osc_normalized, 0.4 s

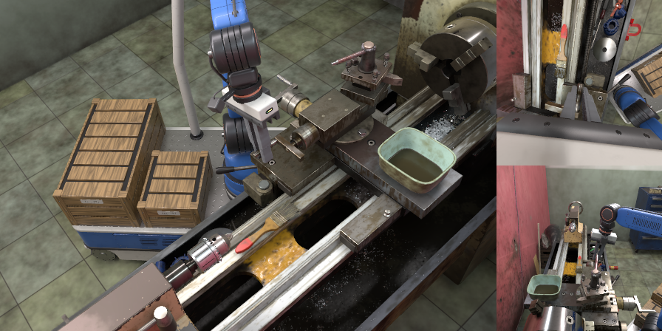R 383 -465 339, 14 -13 -98, -69 69 -19, 13. Camera 494 -1199 1187, -13 63 -76, 99 9 -9

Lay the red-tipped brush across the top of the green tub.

[0.002, 0.001, 0.001, 0.000, 0.000, 0.000, 0.45]
